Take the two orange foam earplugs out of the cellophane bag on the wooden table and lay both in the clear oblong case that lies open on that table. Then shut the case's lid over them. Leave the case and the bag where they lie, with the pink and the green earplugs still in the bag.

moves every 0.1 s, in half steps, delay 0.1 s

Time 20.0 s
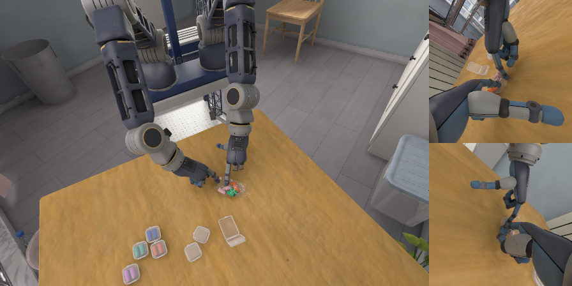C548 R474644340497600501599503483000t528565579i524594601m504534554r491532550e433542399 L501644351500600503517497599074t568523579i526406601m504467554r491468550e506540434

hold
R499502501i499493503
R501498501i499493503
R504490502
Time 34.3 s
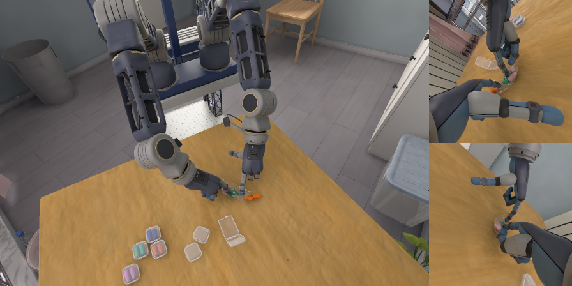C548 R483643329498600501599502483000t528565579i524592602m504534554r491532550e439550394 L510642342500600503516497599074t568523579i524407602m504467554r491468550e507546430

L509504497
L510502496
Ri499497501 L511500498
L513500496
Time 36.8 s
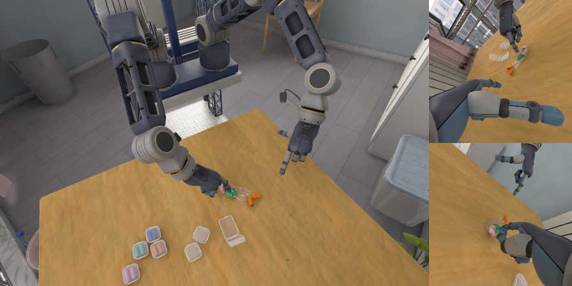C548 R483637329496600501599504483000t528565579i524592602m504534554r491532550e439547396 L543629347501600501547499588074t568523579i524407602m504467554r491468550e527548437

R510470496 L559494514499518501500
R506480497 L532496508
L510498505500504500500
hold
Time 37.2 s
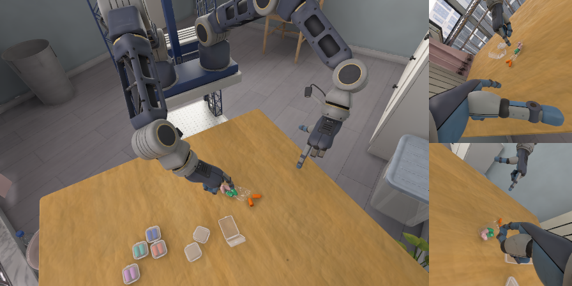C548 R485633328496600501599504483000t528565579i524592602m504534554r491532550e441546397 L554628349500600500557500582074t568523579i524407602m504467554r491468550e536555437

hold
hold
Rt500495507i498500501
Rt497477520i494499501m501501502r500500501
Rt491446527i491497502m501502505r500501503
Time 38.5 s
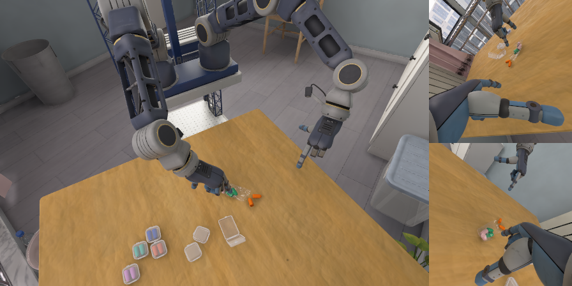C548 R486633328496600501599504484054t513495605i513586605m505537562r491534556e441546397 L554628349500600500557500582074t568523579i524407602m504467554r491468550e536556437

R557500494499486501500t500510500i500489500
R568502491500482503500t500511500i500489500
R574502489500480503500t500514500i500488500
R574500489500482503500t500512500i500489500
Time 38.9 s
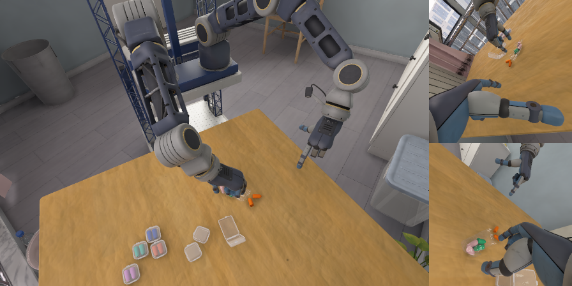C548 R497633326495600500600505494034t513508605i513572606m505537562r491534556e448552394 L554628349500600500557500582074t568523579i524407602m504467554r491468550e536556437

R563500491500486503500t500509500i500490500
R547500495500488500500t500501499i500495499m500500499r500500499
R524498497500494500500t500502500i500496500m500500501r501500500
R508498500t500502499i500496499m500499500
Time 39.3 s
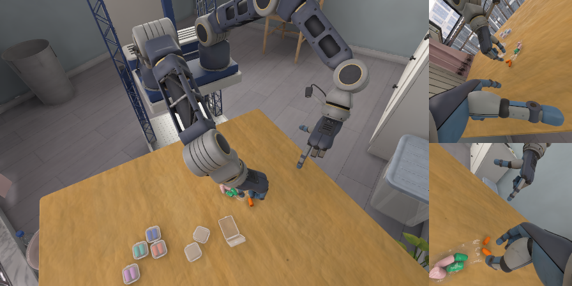C548 R511634323493600500600507506016t513519604i513559605m505537562r491534555e456563391 L554628349500600500557500582074t568523579i524407602m504467554r491468550e536556437

Rt500505499i500494499m500500498r500500498
Rt500501500i500499500m500501500r499500500
R499500501500498500500t500498501i500502501m500501501
R497514500500494500500t500502500i500498500m500500501r500500501
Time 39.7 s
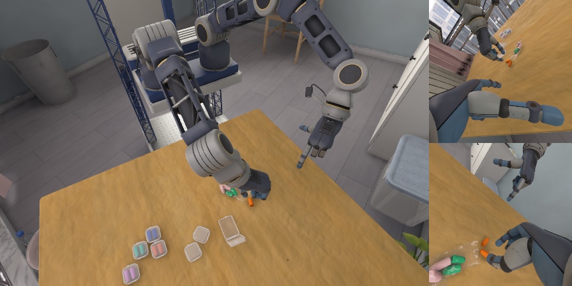C548 R511634323493600500600507506012t513522604i513556605m505537561r491534555e457564391 L554628349500600500557500582074t568523579i524407602m504467554r491468550e536556437

R497528500500490500500t499500500i500501500
R497530500499490499500t499500500
R499524501t500499500
R499520501500498500500
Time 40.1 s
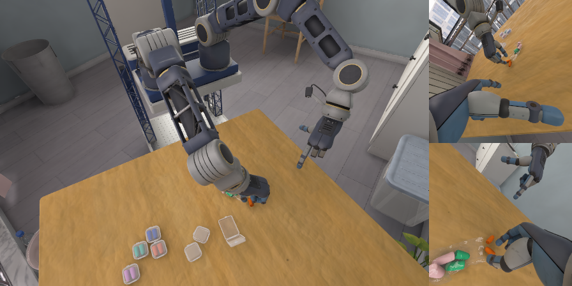C548 R511639323493600499599507512012t512522604i513557605m505537562r492534555e457568389 L554628349500600500557500582074t568523579i524407602m504467554r491468550e536556437

R499518501
hold
R500500500
hold
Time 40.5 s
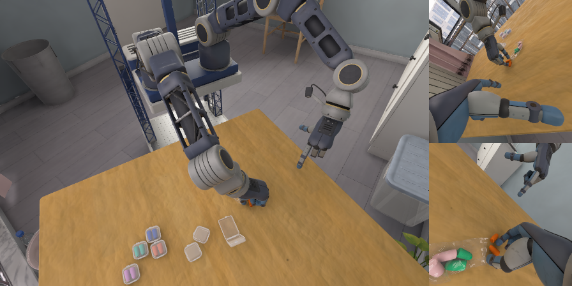C548 R511642323493600499599507513013t513521604i513557605m505537562r492534555e457571388 L554628349500600500557500582074t568523579i524407602m504467554r491468550e536556437

hold
Rt500505500i499497500
hold
Ri500496500
Rt500504500i501496500
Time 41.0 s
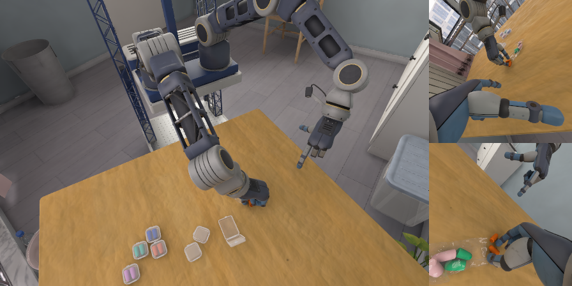C548 R511642323493600499599507513009t513525604i512555605m505536562r492534555e457571388 L554628349500600500557500582074t568523579i524407602m504467554r491468550e536556437

Ri501496500
Rt500503500i500496500
Rt500504500i500496500
Ri500495500
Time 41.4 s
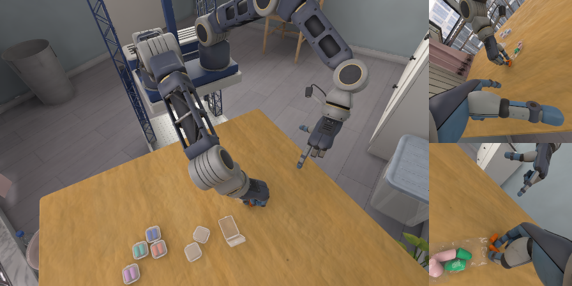C548 R511642323493600499599507513003t513529604i513552605m505536562r492534555e457571388 L554628349500600500557500582074t568523579i524407602m504467554r491468550e536556437

Rt500504500i501495500
Rt500504500i501494500
Rt500505500i501493499
Rt500505500i501492499
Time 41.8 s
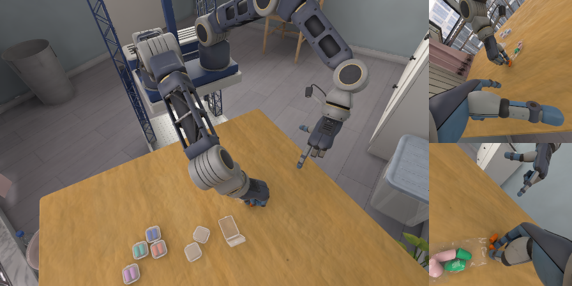C548 R511642323493600499599507513000t513532605i513548606m505536562r492534555e457571388 L554628349500600500557500582074t568523579i524407602m504467554r491468550e536556437

Rt500506500i501492498
Rt500508499i501492498
hold
Rt501512496i502490496m500500498r500500498
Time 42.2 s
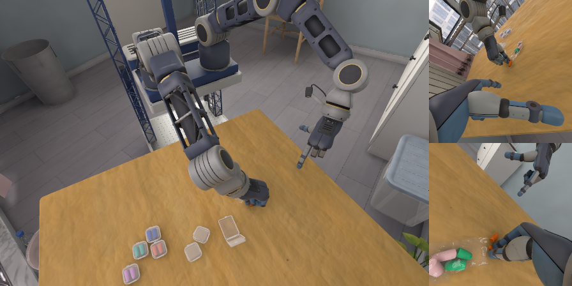C548 R511643323493600499599507513000t512532606i514544606m505536562r492534555e457571388 L554628349500600500557500582074t568523579i524407602m504467554r491468550e536556437

Rt501513496m500500497
Rr500500498
Rm500500497r500500498
Rr500500498
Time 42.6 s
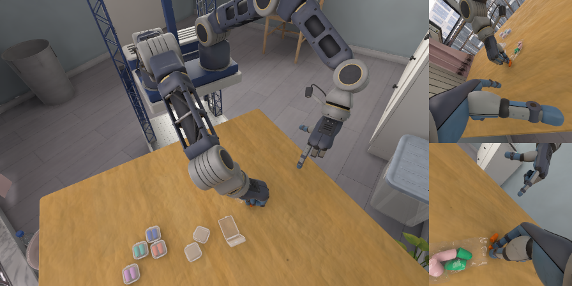C548 R511643323493600499599507513000t512533606i514545606m505537559r492534553e457571388 L554628349500600500557500582074t568523579i524407602m504467554r491468550e536556437

Rm500500498r500500498
R500496503m500500498r500500498
R500484503r500501498
R499470501
R499464501
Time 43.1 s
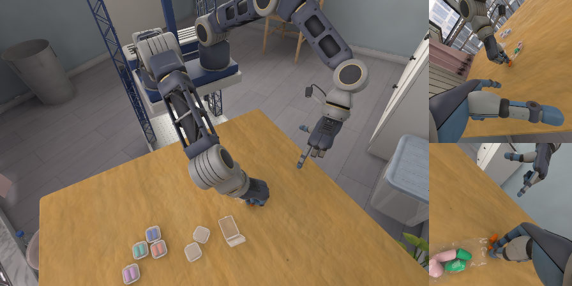C548 R511641323493600499599507513000t512533606i514545606m505537556r492534550e457570388 L554628349500600501557500582074t568523579i524407602m504467554r491468550e536556437

R499466501e507490507
R500478503
R500490503
hold
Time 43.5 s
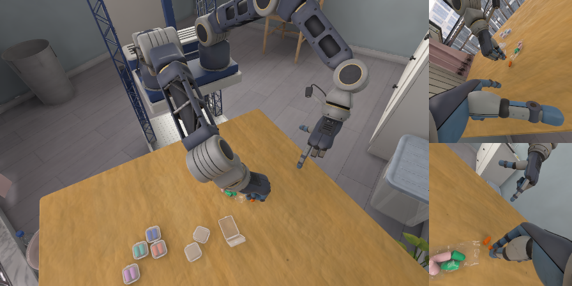C548 R511635323493600499599507513000t512533606i514545606m505537556r492535550e458568389 L554628349500600500557500582074t568523579i524407602m504467554r491468550e536556437

hold
R492496497497514494500
R483492494495528488500
R479490492492532486500
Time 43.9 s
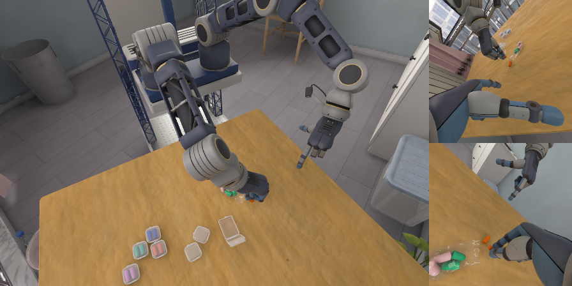C548 R511635322495600499599505509000t512533606i514545606m505537556r492535550e457566390 L554628349500600501557500582074t568523579i524407602m504467554r491468550e536556437

R480492494492532486500
R480492494493534487500
R482492492493534487500
R482492492492534486500
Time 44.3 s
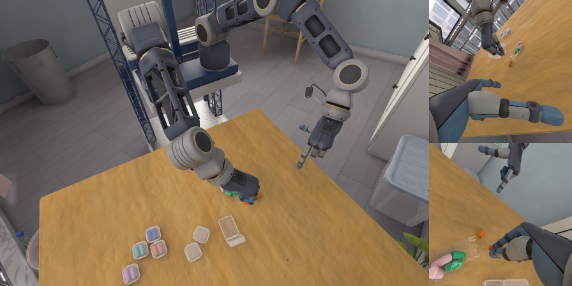C548 R507634320504600494599495484000t512533606i514545606m505537556r492535550e450555393 L554628349500600501557500582074t568523579i524407602m504467554r491468550e536556437

R480492494492534486500
R480490494493532487500
R480492494493532487500
R482494492494534484500
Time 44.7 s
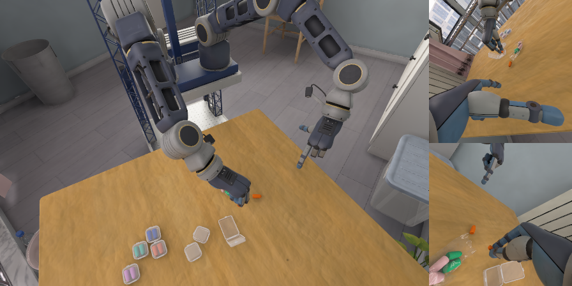C548 R503632318513598485589482457000t512533606i514545606m505537556r492535550e443548395 L554628349500600501557500582074t568523579i524407602m504467554r491468550e536556437

R485496492492532486500
R486500494495528488500
R490504495497522491500
R489500491496522493500
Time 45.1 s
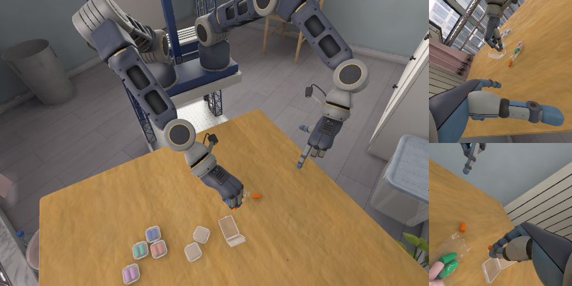C548 R500632316517596478576473441000t512533606i514545606m505537556r492535550e427550393 L554628349500600501557500582074t568523579i524407602m504467554r491468550e536556437

R484496480495528488500
R481496468492532486500
R483502464491532484500
R486506467492530486500e475570482
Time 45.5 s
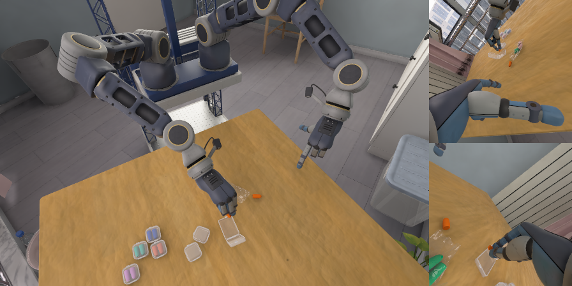C548 R496632311520593470558464427000t512533606i514544606m505537556r492535550e408567386 L554628349500600501557500582074t568523579i524407602m504467554r491468550e536556437

R491502481495518491500e489544488 L500498503
Re500516494
hold
R500500503500500500500 L499498501
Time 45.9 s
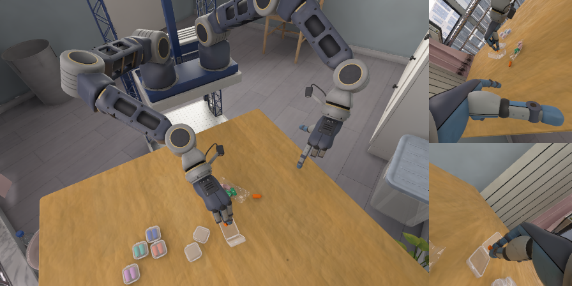C548 R495633307521591465547459422000t512533606i514544606m505537556r492535550e404577384 L554628349500600500557500582074t568523579i524407602m504467554r491468550e536556437

R501502501
R502514496
R502526493
R502526493
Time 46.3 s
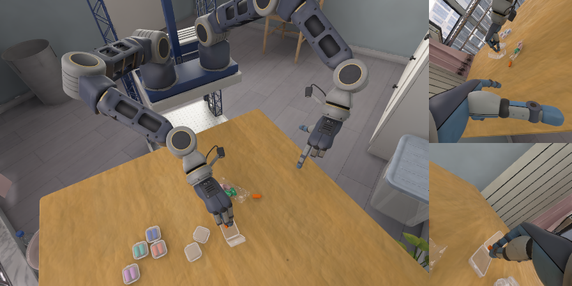C548 R495636306521591465547459422000t512533606i514544606m505537556r492535550e405578383 L554628349500600500557500582074t568523579i524407602m504467554r491468550e536556437

R502520496e505524493
R501518499e500526494
R500514500
hold
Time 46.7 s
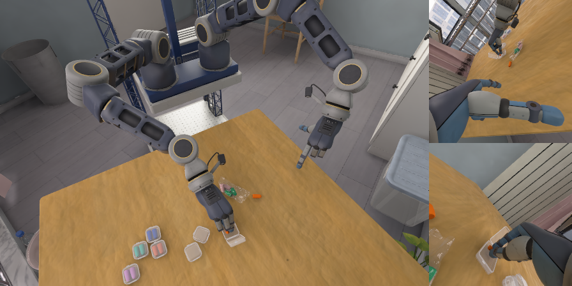C548 R495641305521591465547459422000t512533606i514544606m505537556r492535550e405583382 L554628349500600501557500582074t568523579i524407602m504467554r491468550e536556437

R500500503
hold
hold
Rt501511497i501490497
Rt501508498i501493498m500500501r500500501
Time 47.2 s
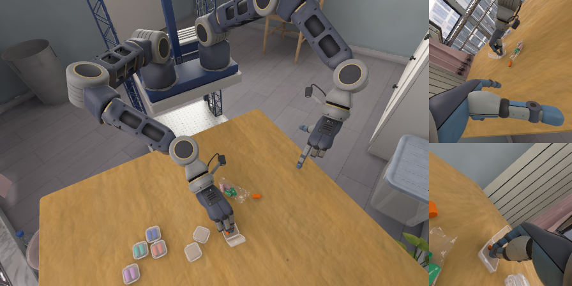C548 R495641305521591465547459422000t512533606i514544606m505537556r492535550e405584382 L554628349500600500557500582074t568523579i524407602m504467554r491468550e536556437

Rt500500498i499501499m500500504r500499504
Rt500495499i499507500m500500505r500499505
Rt500494498i498508499m500500505r500499504
Rt500494499i499510499
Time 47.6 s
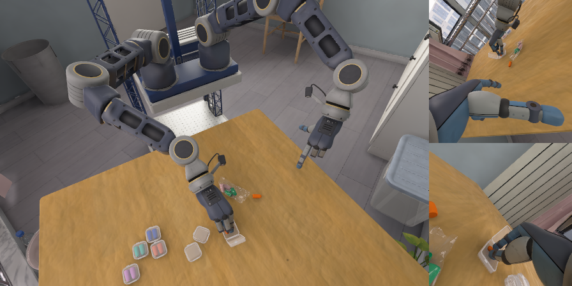C548 R495641305521591465547459422000t512530605i513546606m505536560r492534554e405584382 L554628349500600501557500582074t568523579i524407602m504467554r491468550e536556437

Rt500495499i499505499r500500501
Rt501495500i500502500
Rt500496500
Rt500497500
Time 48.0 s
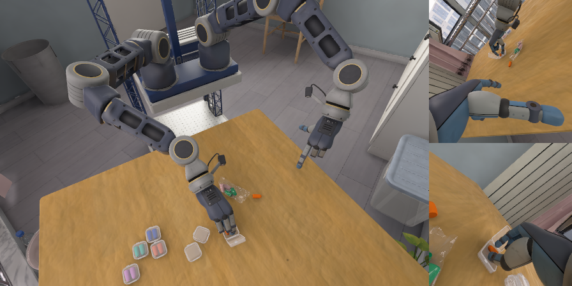C548 R495641305521591465547459422005t513526604i513553605m505536562r492534555e405584382 L554628349500600501557500582074t568523579i524407602m504467554r491468550e536556437

hold
Rt500498501
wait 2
R499490501
R498480504t500499501
R497468508t500501501
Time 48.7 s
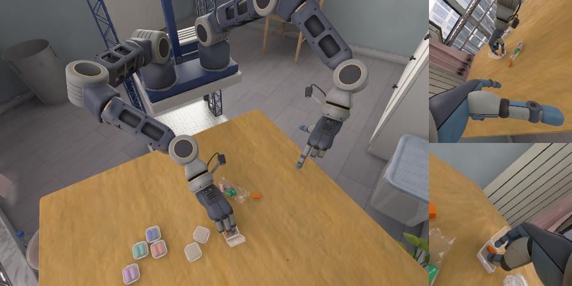C548 R495640305521591465547459422007t513524604i513552605m505536562r492534555e405583382 L554628349500600501557500582074t568523579i524407602m504467554r491468550e536556437

R495460513501502501500t500502500
R502462520504506502500e505462509
R513470526510512502500e518466505
R524484526517520503500e540468501
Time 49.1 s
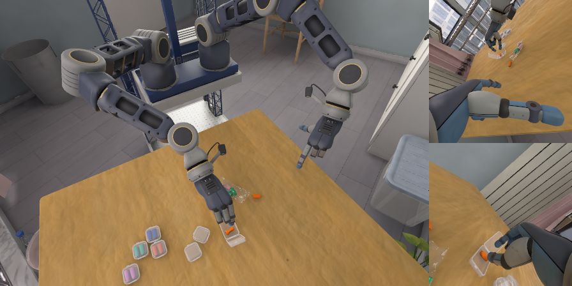C548 R495633308520592467545461419006t513526605i513552605m505536562r492534555e405576384 L554628349500600501557500582074t568523579i524407602m504467554r491468550e536556437

R533494530521526505500e558470498
R536500530522528506500e564478498
R536500530522528506500e564486498
R536500530522528506500e564492498
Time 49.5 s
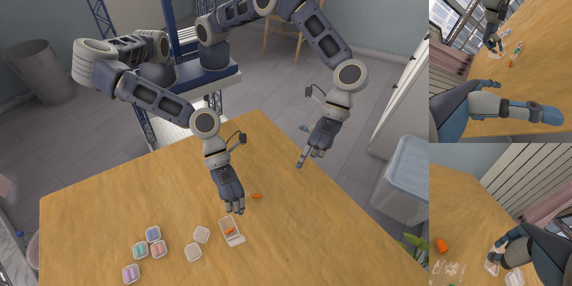C548 R502632314511597479529476407005t513526604i513552605m505536562r492534555e416570383 L554628349500600501557500582074t568523579i524407602m504467554r491468550e536556437

R536500532522528506500e564496498
R536502532522528506500
R536502530524528505500
R536502530524528505500
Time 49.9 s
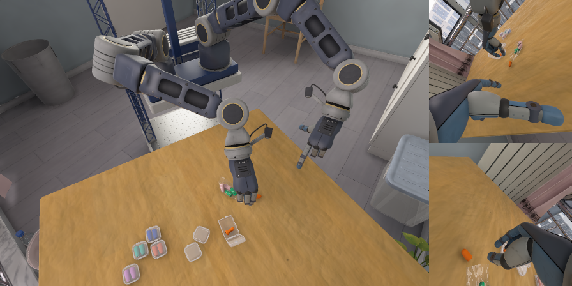C548 R510633321503600494509494401005t513526604i513552605m505536562r492534555e430569383 L554628349500600500557500582074t568523579i524407602m504467554r491468550e536556437

R533500530521526505500
R521500519513516505500
R507498507504506502500
hold
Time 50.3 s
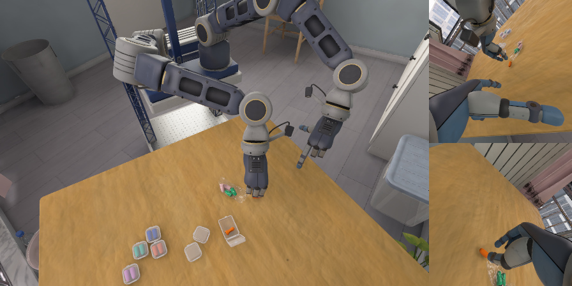C548 R515634326500600507494507400005t513526604i513552605m505536562r492534555e442570384 L554628349500600500557500582074t568523579i524407602m504467554r491468550e536556437

hold
R497508503t500495500i500505500
R497518506
R497524506
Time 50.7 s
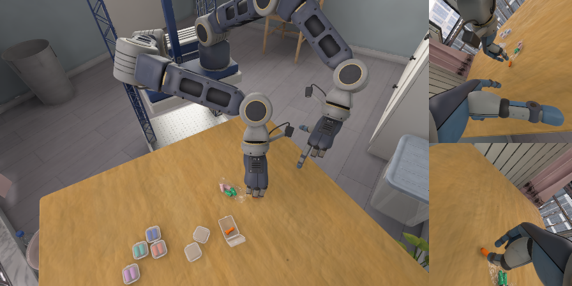C548 R515635327501600507494507400009t513524605i513554605m505536562r492534555e442571384 L554628349500600500557500582074t568523579i524407602m504467554r491468550e536556437

R500522506
R498518504
R500516503
R499516501
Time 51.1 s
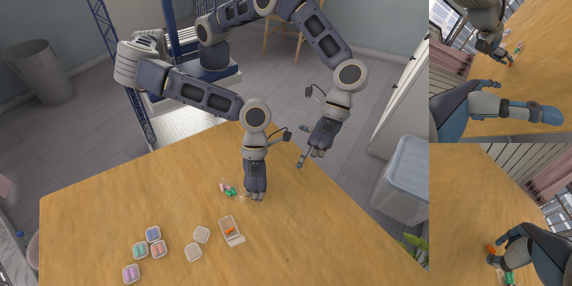C548 R515640327501600507494507400013t513521604i513557605m505536562r492534555e442572383 L554628349500600500557500582074t568523579i524407602m504467554r491468550e536556437

R500514503
R499506501
hold
Ri499501500
hold
Rt500505500i500496500
hold
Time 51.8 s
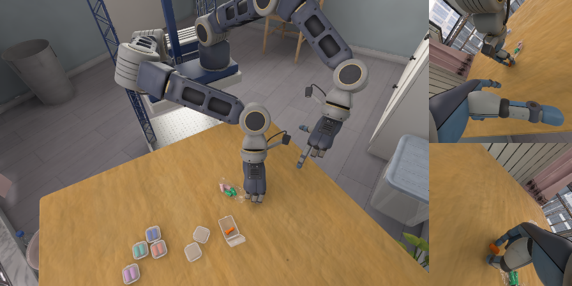C548 R515642328501600507494507400013t513521604i513557605m505536562r492534555e442574383 L554628349500600500557500582074t568523579i524407602m504467554r491468550e536556437

Rt500505500i500495500
Rt500504500i500495500
Rt500504500i500495500
Rt500504500i501494500
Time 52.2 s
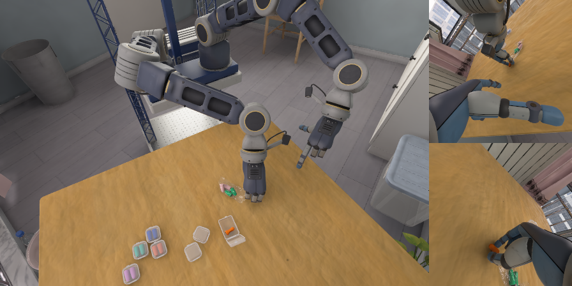C548 R515642327501600507494507400005t513527605i513552606m505536562r492534555e442574383 L554628349500600500557500582074t568523579i524407602m504467554r491468550e536556437

Rt500505500i501494500
Rt500505500i501494500
Rt500505500i501493499
Rt500506500i501492498
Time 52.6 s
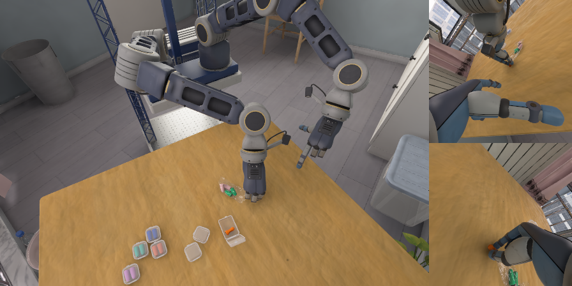C548 R515642327501600507494507400000t513531605i514547606m505536562r492534555e442574383 L554628349500600500557500582074t568523579i524407602m504467554r491468550e536556437

Rt500507500i501492498
Rt500508499i500497499
Rt501510497i501492498m500500499
Rt501513496i502489496m500500497r500500498
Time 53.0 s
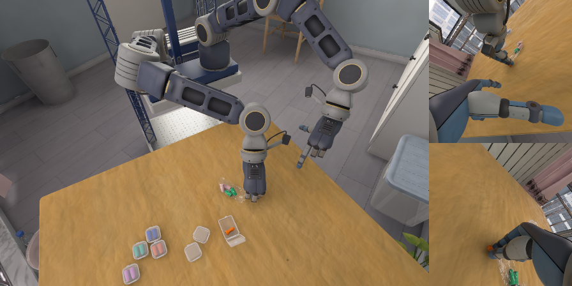C548 R515642328501600507494507400000t512531606i514544606m505536562r492534555e442574383 L554628349500600500557500582074t568523579i524407602m504467554r491468550e536556437

hold
Rm500500497r500500497
Rm500500497
Rr500500498
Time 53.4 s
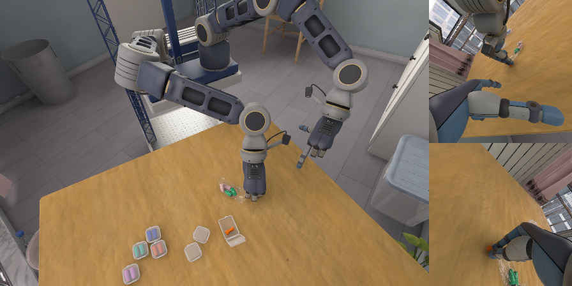C548 R515642328501600507494507400000t512532606i514542605m505537558r492534552e442574383 L554628349500600500557500582074t568523579i524407602m504467554r491468550e536556437

Rm500500498r500500498
Rr500501498
R500484500
R500470500e499494501
R500464503e499492501
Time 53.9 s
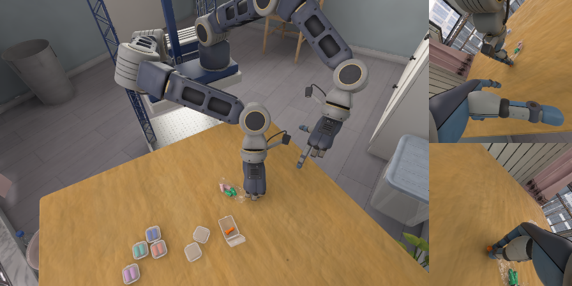C548 R515641327501600507494507400000t512532606i514542605m505537556r492535550e442573383 L554628349500600501557500582074t568523579i524407602m504467554r491468550e536556437

R500466503
R500478503
R499490501
hold
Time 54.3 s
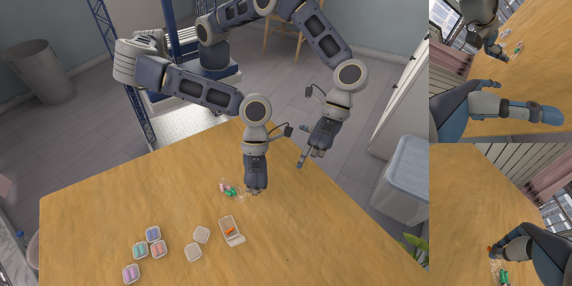C548 R515635327501600507494507400000t512532606i514542605m505537556r492535550e441571383 L554628349500600500557500582074t568523579i524407602m504467554r491468550e536556437

hold
R482494492492490500500
R464488484483480497500
R453484481480474496500
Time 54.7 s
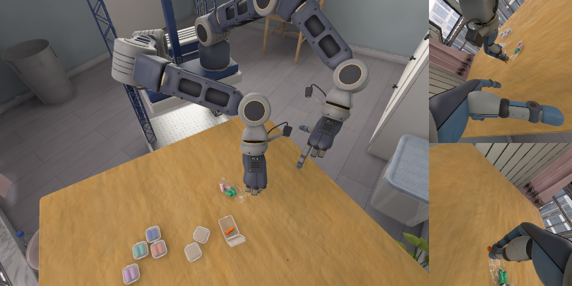C548 R514635327500600505497505400000t512532606i514542605m505537556r492535550e439570383 L554628349500600500557500582074t568523579i524407602m504467554r491468550e536556437

R454486483479474498500
R455488481477474496500
R456490479479474495500e435496503
R457494472480476496500e441508501
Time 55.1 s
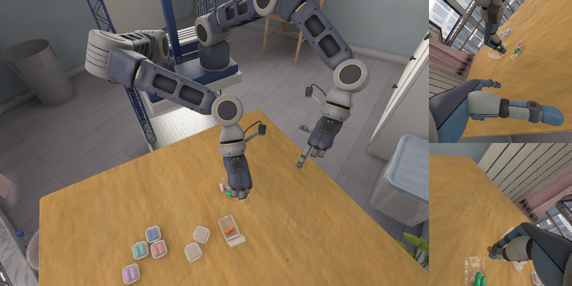C548 R504632322504599489516488402000t512531606i514542605m505537556r492535550e425565385 L554628349500600501557500582074t568523579i524407602m504467554r491468550e536556437

R460500463483480497500e450514500
R465506456486482497500e462520497
R469508458487486498500e472522496
R483506475493492498500e486516497
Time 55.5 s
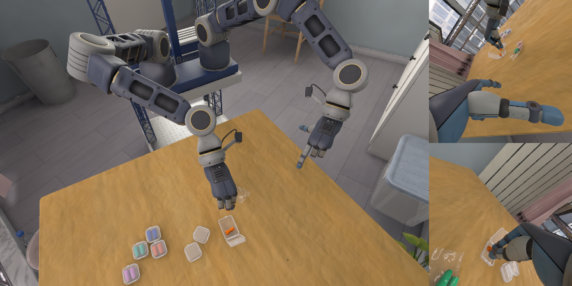C548 R496632313509597477531476408000t512531606i514542605m505537556r492535550e413567385 L554628349500600500557500582074t568523579i524407602m504467554r491468550e536556437

R493500493e496508498
Re500506497
hold
hold
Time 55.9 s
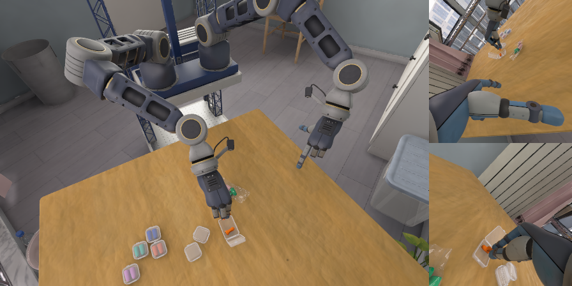C548 R494633310510596475534473410000t512531606i514542605m505537556r492535550e411570384 L554628349500600501557500582074t568523579i524407602m504467554r491468550e536556437

R502512496
R502526490
R503528492
R502522496
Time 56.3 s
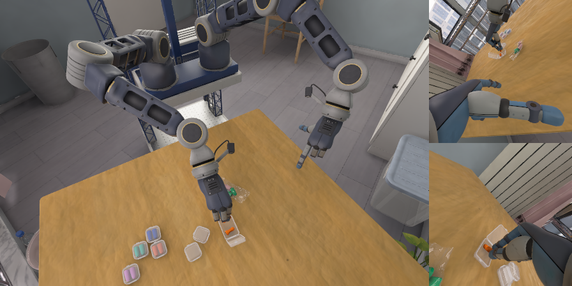C548 R494636309510596475534473410000t512531606i514542605m505537556r492535550e412572383 L554628349500600501557500582074t568523579i524407602m504467554r491468550e536556437

R499518499499500501500
R500514500
R500508500
hold
